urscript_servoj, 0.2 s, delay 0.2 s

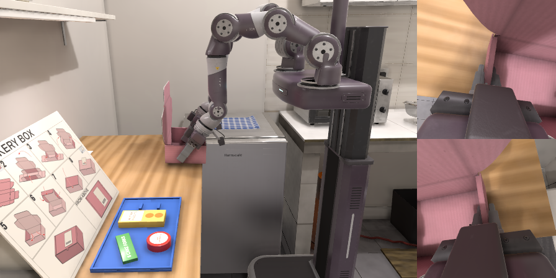R joints -13 44 52 78 16 -31 -3, 517 -112 930, 60 0 -80, 0 -100 0, 13. L joints -13 59 22 100 13 -38 0, 517 113 931, 60 0 -80, 0 -100 -1, 13. Torso joints 887. Base. Camera 430 1230 1378, -1 -95 -32, -100 2 -1
servoj([-0.2350, 0.7684, 0.8999, 1.3645, 0.2757, -0.5464, -0.0459]) # right
rq_move(219) # right
servoj([-0.2326, 1.0365, 0.3769, 1.7423, 0.2321, -0.6619, -0.0041]) # left
rq_move(219) # left
set_torso([0.887])
set_base([0.000, 0.000, 0.0000])

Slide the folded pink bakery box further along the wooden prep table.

servoj([-0.2316, 0.7776, 0.8866, 1.3551, 0.2876, -0.5317, -0.0696]) # right
rq_move(231) # right
servoj([-0.2286, 1.0380, 0.3717, 1.7353, 0.2333, -0.6500, -0.0085]) # left
rq_move(231) # left
set_base([0.000, 0.000, 0.0002])
